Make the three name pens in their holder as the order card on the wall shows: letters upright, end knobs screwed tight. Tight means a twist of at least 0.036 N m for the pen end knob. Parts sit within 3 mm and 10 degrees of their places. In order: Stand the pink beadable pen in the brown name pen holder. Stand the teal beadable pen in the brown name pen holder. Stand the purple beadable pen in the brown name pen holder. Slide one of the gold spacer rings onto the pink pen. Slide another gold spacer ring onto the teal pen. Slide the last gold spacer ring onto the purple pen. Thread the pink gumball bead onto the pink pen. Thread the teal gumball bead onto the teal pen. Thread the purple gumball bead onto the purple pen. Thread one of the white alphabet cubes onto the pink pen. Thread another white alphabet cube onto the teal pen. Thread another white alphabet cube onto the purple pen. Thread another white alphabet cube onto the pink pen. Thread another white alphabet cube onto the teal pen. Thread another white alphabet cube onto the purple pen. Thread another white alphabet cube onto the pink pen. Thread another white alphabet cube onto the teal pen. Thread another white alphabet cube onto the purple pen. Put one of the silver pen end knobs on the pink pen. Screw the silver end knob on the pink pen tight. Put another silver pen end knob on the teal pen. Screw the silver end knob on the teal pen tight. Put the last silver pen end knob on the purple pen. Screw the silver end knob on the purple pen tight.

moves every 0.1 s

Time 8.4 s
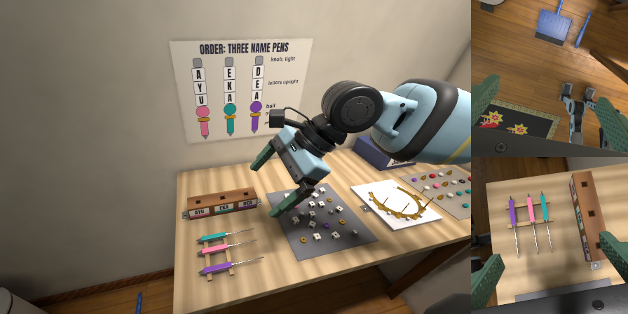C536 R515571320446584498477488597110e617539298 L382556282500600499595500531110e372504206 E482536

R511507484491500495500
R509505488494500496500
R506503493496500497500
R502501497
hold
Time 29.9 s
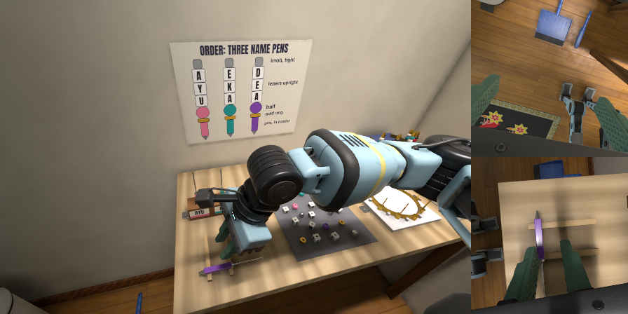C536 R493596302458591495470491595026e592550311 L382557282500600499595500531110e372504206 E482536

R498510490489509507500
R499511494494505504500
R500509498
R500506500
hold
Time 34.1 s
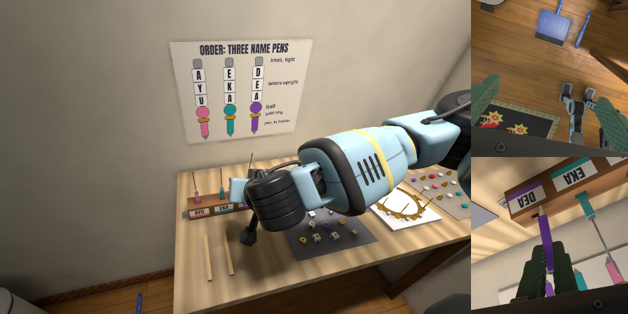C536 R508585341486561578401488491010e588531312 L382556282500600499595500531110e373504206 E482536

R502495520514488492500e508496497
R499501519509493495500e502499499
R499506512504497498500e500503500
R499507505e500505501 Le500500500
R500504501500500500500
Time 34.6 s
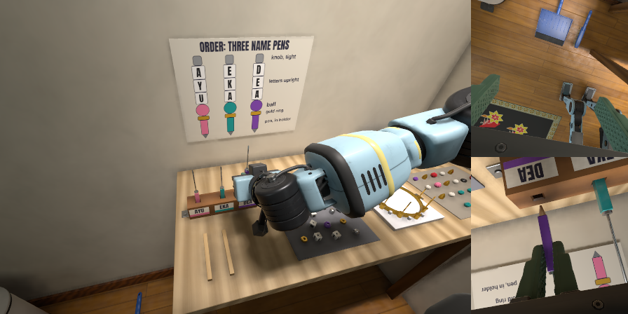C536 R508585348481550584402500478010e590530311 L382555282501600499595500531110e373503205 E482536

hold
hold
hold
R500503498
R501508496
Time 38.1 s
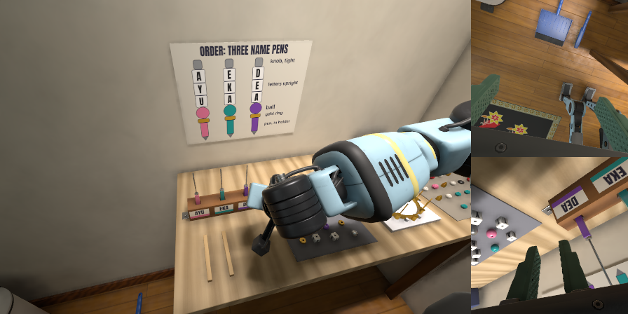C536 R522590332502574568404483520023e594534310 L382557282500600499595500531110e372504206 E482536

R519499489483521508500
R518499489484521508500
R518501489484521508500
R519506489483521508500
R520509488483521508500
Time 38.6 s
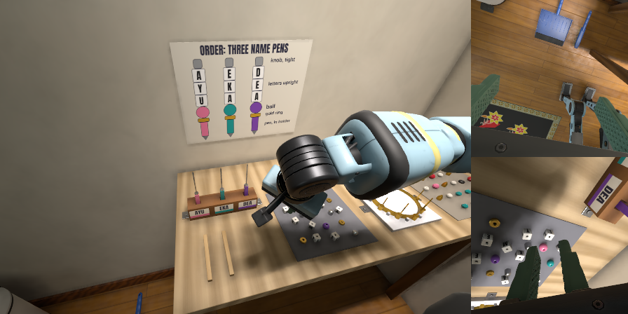C536 R532591326510592539423482561023e602535307 L382556282500600499595500531110e373503206 E482536

R520512487484520508500
R520513487484520508500
R519513487483521508500e524507486
R518513487484520508500e522506485
R515516490487516506500
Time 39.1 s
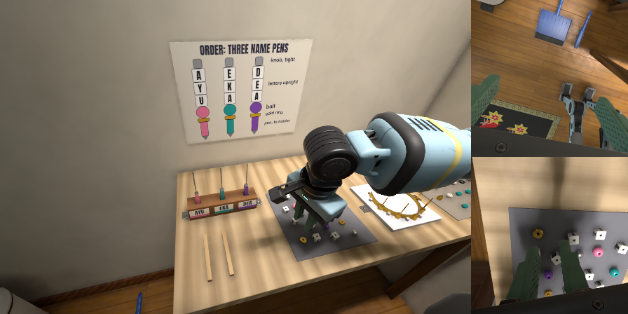C536 R542598319503600507454495589023e614539300 L382556282500600499595500531110e373503206 E482536

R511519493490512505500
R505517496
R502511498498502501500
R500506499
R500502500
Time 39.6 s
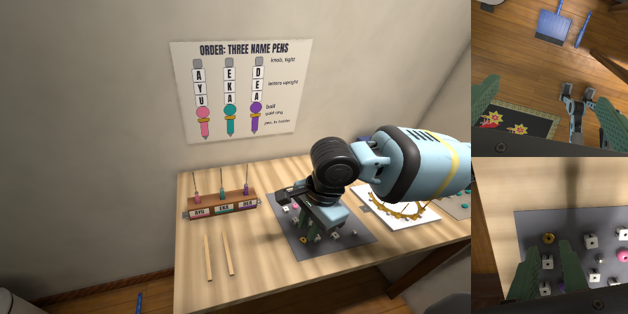C536 R544604317500600500462500592023e618543297 L382556282500600499595500531110e373503206 E482536

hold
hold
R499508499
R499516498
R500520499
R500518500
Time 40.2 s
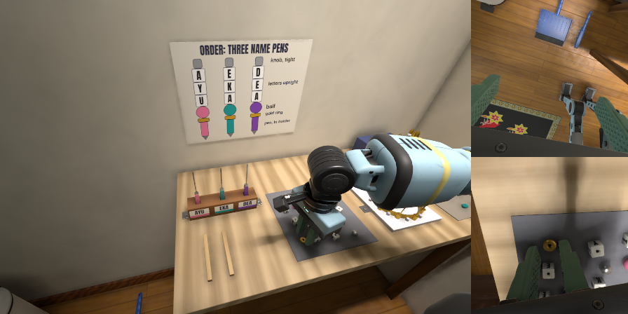C536 R544610317500600500461500592023e618545297 L382556282500600499595500531110e373503206 E482536

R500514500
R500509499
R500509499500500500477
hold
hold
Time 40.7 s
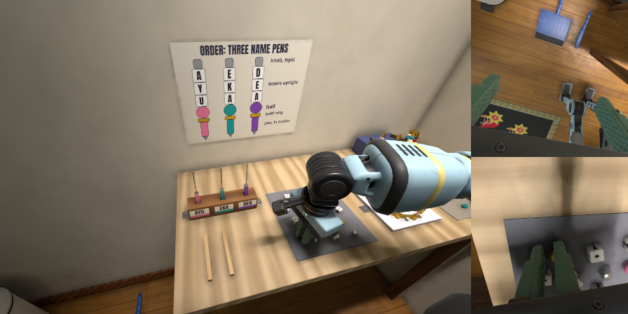C536 R544612318500600503461497592005e618546297 L382556282500600499595500531110e373503206 E482536

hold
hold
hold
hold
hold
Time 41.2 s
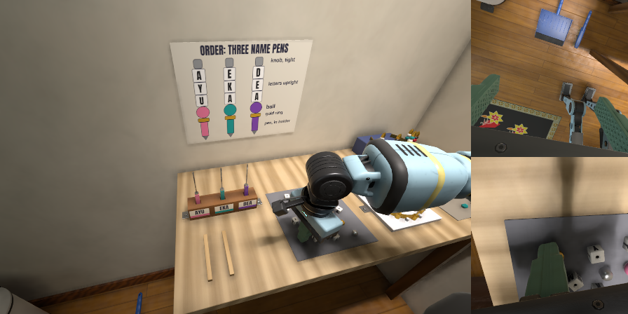C536 R544612318500600502461498592000e618546298 L382556282500600499595500531110e373503206 E482536

R502500497497500500523
R502490497496500500500
R501483499
R501483498498500500500e499489500
Re500492500
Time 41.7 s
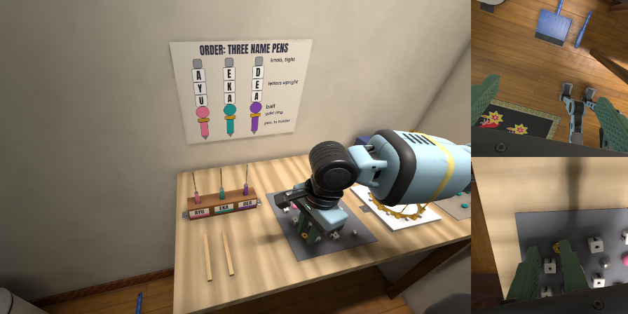C536 R544606316500600498461502592023e618544297 L382556282500600499595500531110e373503206 E482536

R500500499
hold
hold
hold
R502500503501502500500
R503500507502504500500
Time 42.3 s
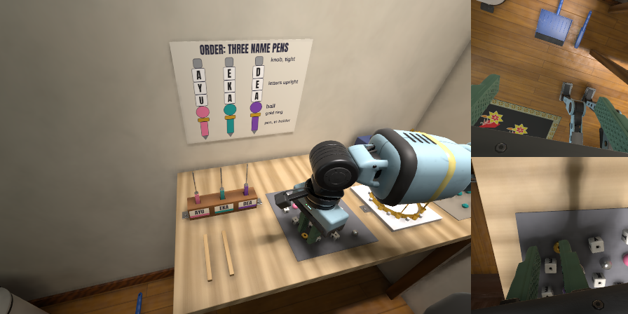C536 R545606316500600498462501593023e618543297 L382556282500600499595500531110e373503206 E482536

R503501508502505500500
R503504507501504500500
R502512505
R501519502500501500500
R500517500
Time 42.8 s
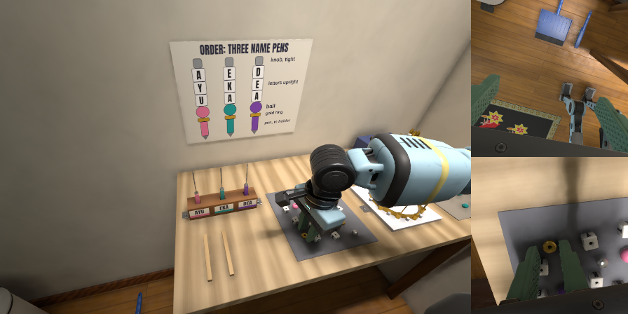C536 R546611320500600500468500595023e619545296 L382556282500600499595500531110e373503206 E482536

R500511500
R500505500
hold
R500503499500500499477
hold
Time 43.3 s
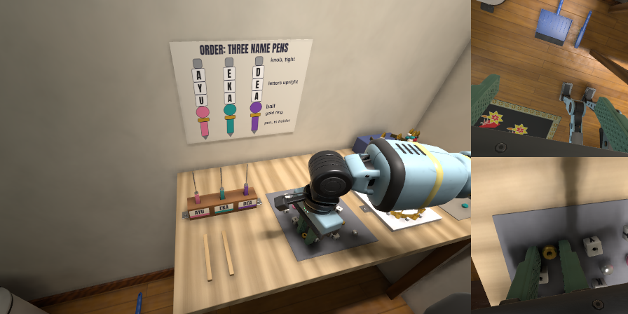C536 R546613320500600501468500595022e618546297 L382556282500600499595500531110e373503206 E482536

hold
hold
hold
hold
R500489500500502500500
R499476500500505500500
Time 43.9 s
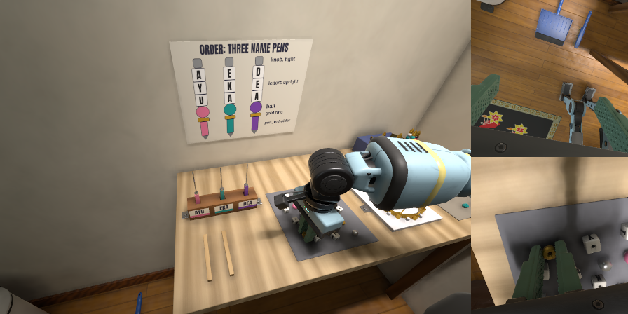C536 R546610319500600501470499595015e618545297 L382556282500600499595500531110e373503205 E482536

R492471503500510500500
R485475504500515500500
R477479507500518500500
R473482508500519500500e475490517
R471483509500519500500e473489517
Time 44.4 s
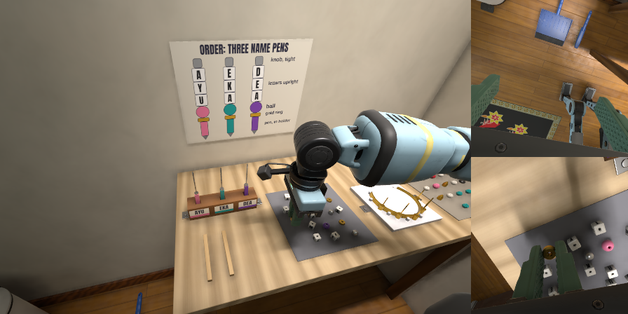C536 R535597323501600501500499600015e611541302 L382556282500600499595500531110e373503206 E482536

R470484509500519500500e472491516
R470484508500518500500e473490514
R471484508500518500500
R471484509500519500500
R471484509501519500500
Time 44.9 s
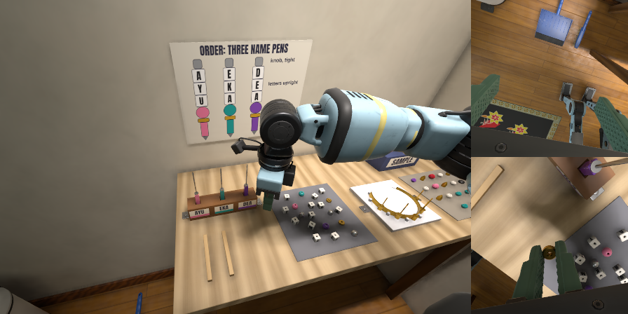C536 R519589327501600500535500594015e595536310 L382556282500600499595500531110e373503206 E482536

R471483509501518501500
R471483509500518501500
R471484508500519500500
R470484508501519500500
R470484509501518500500
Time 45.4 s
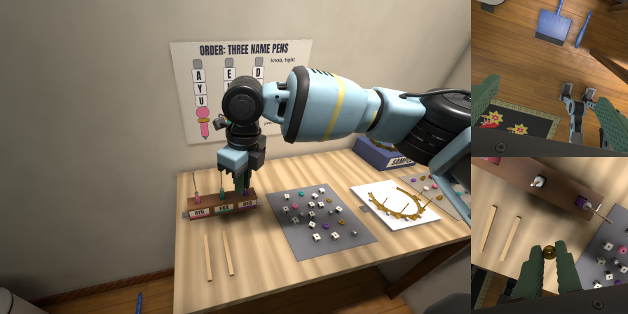C536 R503580332500600501565499576015e579531314 L382556282500600499595500531110e373503206 E482536

R471484509500518500500e468488502
R471484509500518500500e469487500
R470483509501519500500e467489499
R471484508501519500500e468491498
R471484508500518501500e469490496
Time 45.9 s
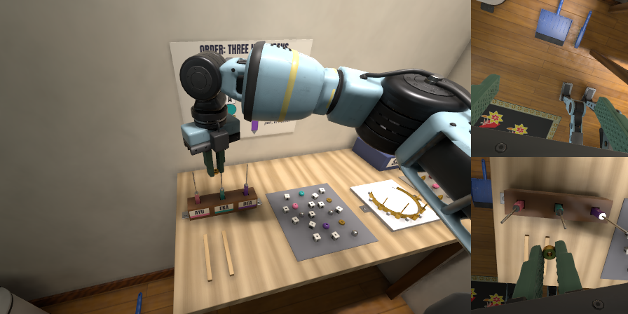C536 R487571337501600500587499549015e561525314 L382556282500600499595500531110e373503206 E482536

R471484509500518501500
R472485508500518500500
R476489507501515500500
R482494505501511500500
R490501503501507500500
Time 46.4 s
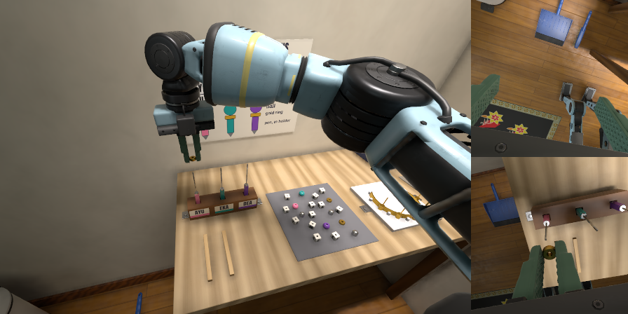C536 R475565340500600500597499523015e545522311 L382556282500600499595500531110e373503206 E482536

R496506502
R499506501
hold
hold
hold
R500505499499500500500
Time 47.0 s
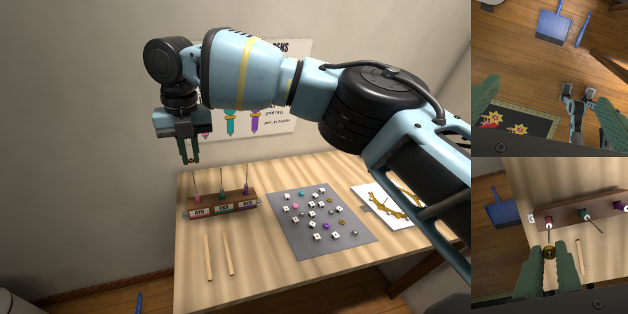C536 R474566341500600501598499522015e544522311 L382556282500600499595500531110e373503206 E482536

R500510497
R500514497
R500516498
R500515499499500501500
R500511500
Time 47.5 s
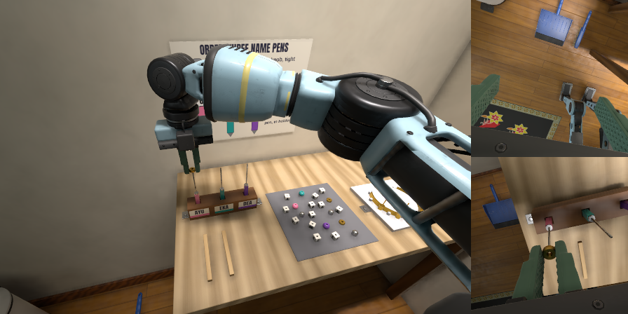C536 R474573340500600500598500522015e545526312 L382556282500600499595500531110e373503206 E482536

R500506500500500500500
hold
hold
hold
R500510500
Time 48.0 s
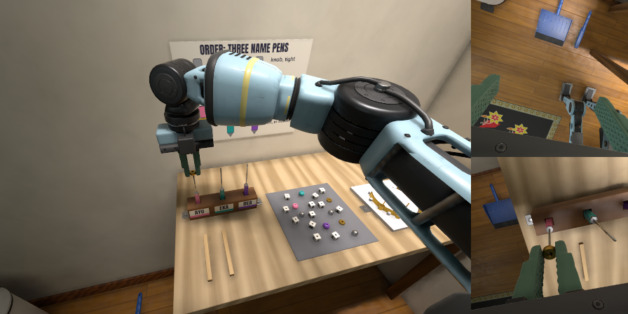C536 R474575340500600499598500522015e546527312 L382556282500600499595500531110e373503206 E482536

R500520500e501507502
R500528500e503510502
R500529500
R500526500
R500518500
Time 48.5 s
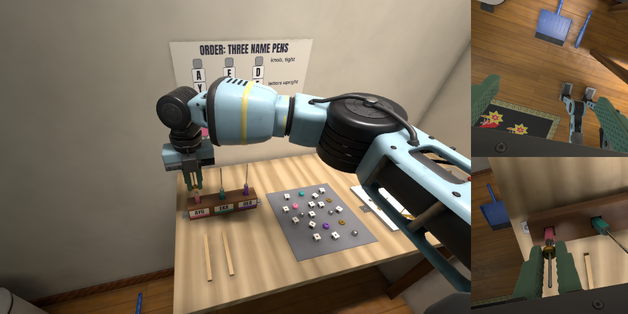C536 R474588340500600499598500522015e546533313 L382556282500600499595500531110e373503206 E482536

R500512500
R500507500500500500510
R500503500500500500508
hold
hold
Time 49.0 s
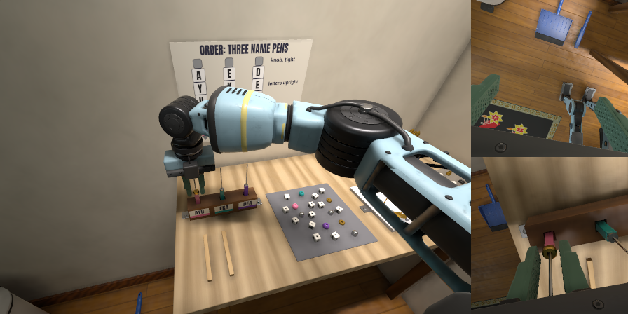C536 R474592340500600499598500522023e546536314 L382556282500600499595500531110e373503206 E482536

hold
hold
R504497487
R511494474
R525494476e533491504
R539496486501500500500e543492504
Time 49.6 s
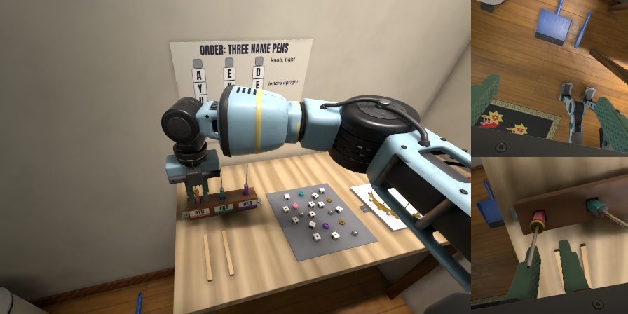C536 R479591332500600500598500522023e554534315 L382556282501600499595500531110e373503206 E482536

R549500499e551496502
R553502508
R554502512
R554503512499500500500
R554503512e549501490
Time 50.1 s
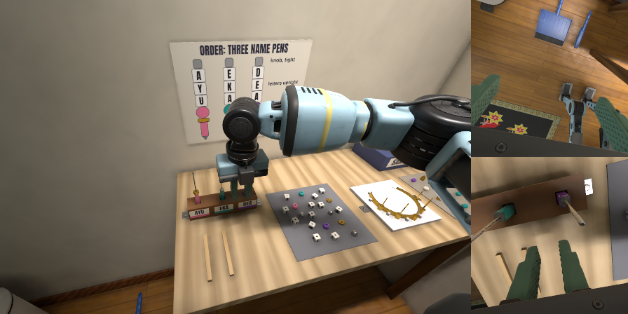C536 R507591335499600501598500522023e582534314 L382556282501600499595500531110e373503206 E482536

R554504512
R554506512
R554507512
R553507512
R553507512e535503481
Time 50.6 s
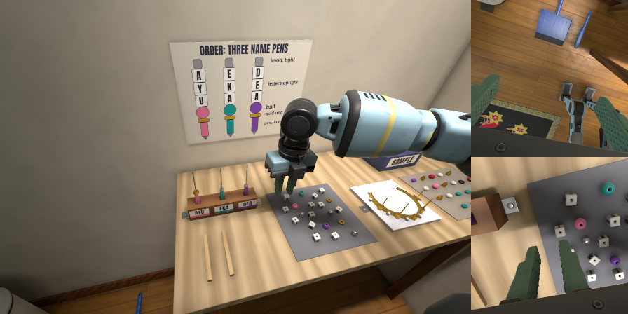C536 R536594341499600500598501522023e605537306 L382556282501600499595500531110e373504206 E482536

R553508511
R553507512
R553508512
R551509511
R541512509
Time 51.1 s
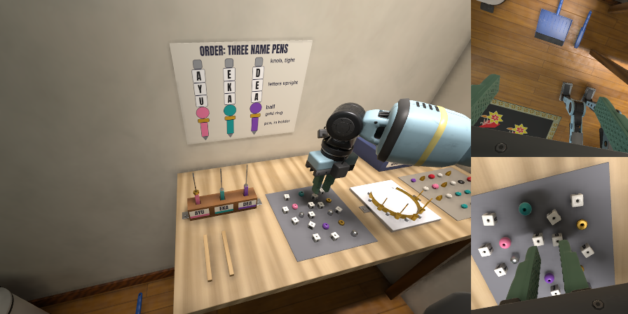C536 R565599347499600500598501522023e621540294 L382557282500600499595500531110e373504206 E482536

R529514507
R516513504
R507510501
hold
R500502500
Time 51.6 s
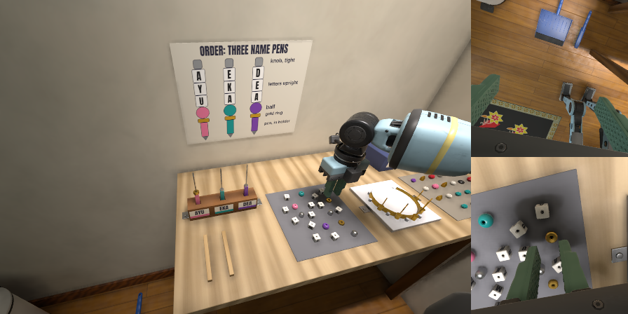C536 R574605349500600500598500522023e624543291 L382557282500600499595500531110e373504206 E482536

hold
hold
R501504501
R501509502e499499501
R501514502499500500500
R500517501
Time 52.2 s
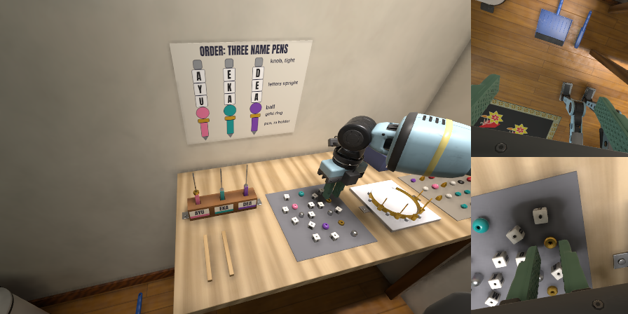C536 R574608350500600500598500522023e624543292 L382557282500600499595500531110e373504206 E482536

R501516500
R500510500
R500505500
hold
hold
R500499500500500500477
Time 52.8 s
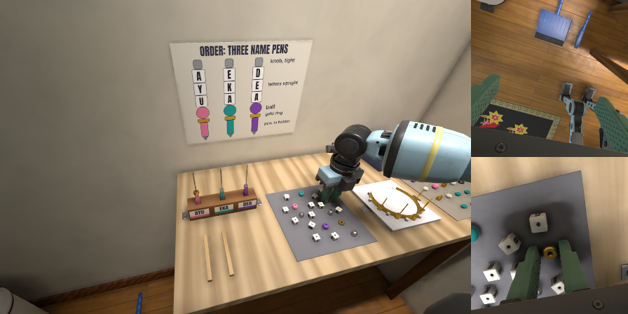C536 R574614350500600499598500522023e623545292 L382557282500600499595500531110e373504206 E482536

hold
hold
hold
hold
hold
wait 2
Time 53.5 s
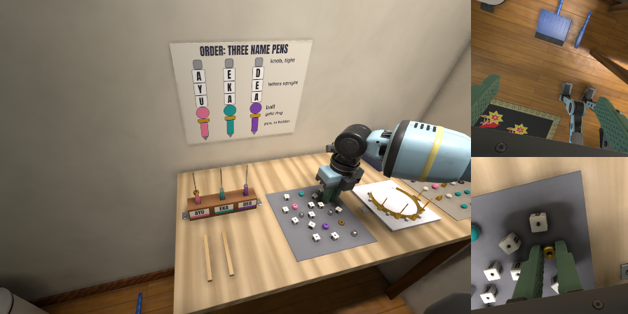C536 R574613350500600499598500522015e623545292 L382557282500600499595500531110e373504206 E482536

R500487500
R498473500501500500500
R485466499
R470467498e487487512
R460469497e481485517
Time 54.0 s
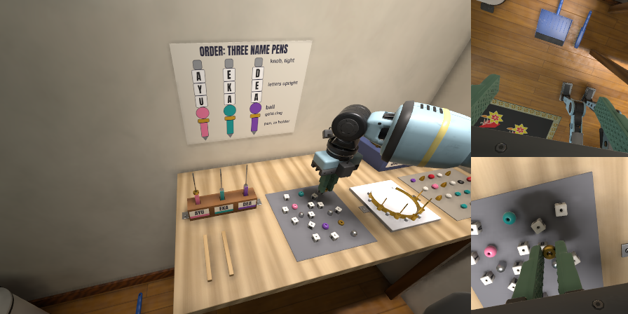C536 R566599350500600501598500522015e621541294 L382557282500600499595500531110e373504206 E482536

R457472497
R456474497
R455474497
R455475497
R455475497e467485517
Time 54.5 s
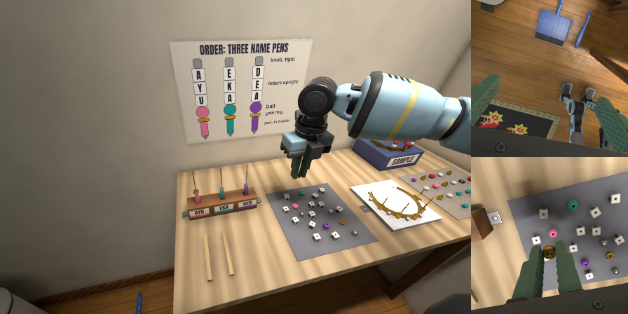C536 R541584348500600500598500522015e607534304 L382556282500600499595500531110e373503206 E482536

R455474497e466484515
R455474497e463484514
R455475496e462486512
R455474497e461486510
R455475497e459486508
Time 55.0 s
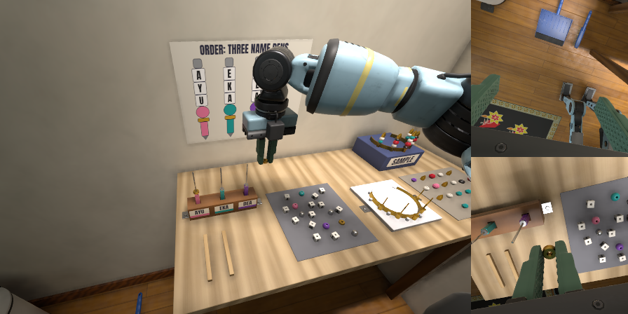C536 R517569346500600500598500522015e587526311 L382556282500600499595500531110e373504206 E482536

R454477497e456485506
R453483497e454488504
R453489497
R461497497
R472504498
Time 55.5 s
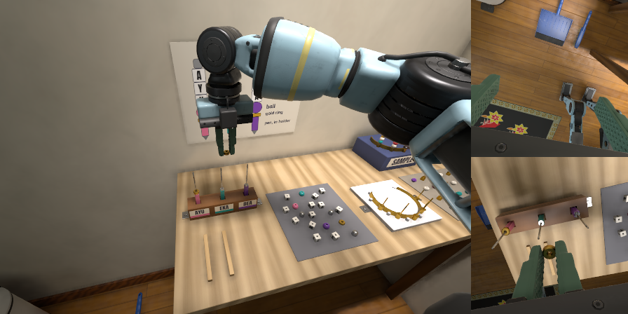C536 R494563345500600500598500522015e564520313 L382556282500600499595500531110e373503206 E482536

R485508499
R494508500
R499505500
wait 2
R500500500
R500501500
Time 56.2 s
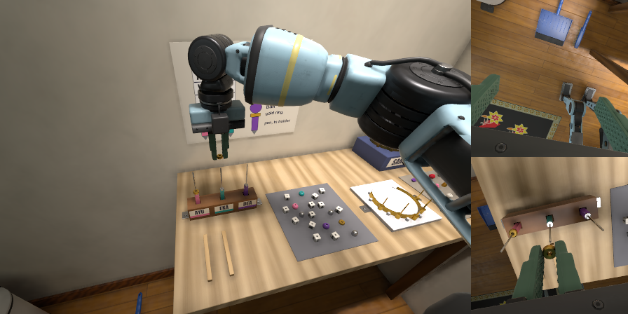C536 R491566344500600500598500522015e561522313 L382556282500600499595500531110e373503206 E482536

R500505499
R501510498500500499500
R501514498
R500516498
R500515499
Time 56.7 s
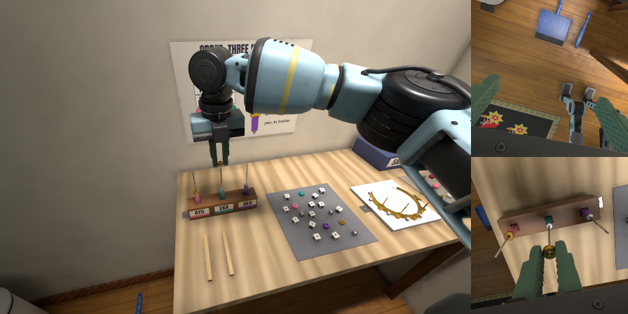C536 R491571344501600500598499522015e561525314 L382556282500600499595500531110e373503206 E482536

R500512500e503502500
R501507500
hold
R500500500
hold
R500501500
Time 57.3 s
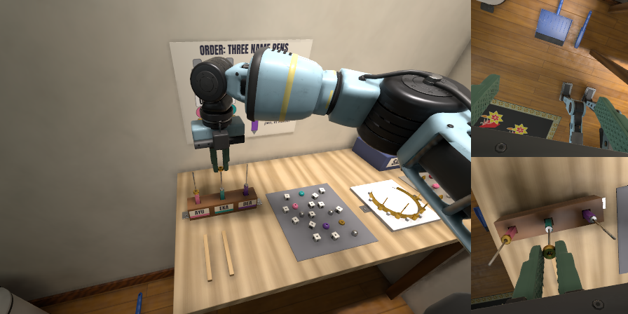C536 R491575344500600500598499522015e562525314 L382556282500600499595500531110e373503206 E482536

R500510500
R500520500
R500527500
R500529501
R500525500
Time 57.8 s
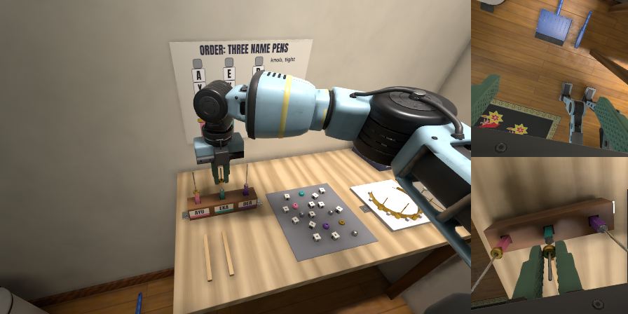C536 R491587344501600500598499522015e562531315 L382556282500600499595500531110e373503206 E482536

R500518500
R500512500
R499507500500500500510
R499504500500500500508
hold
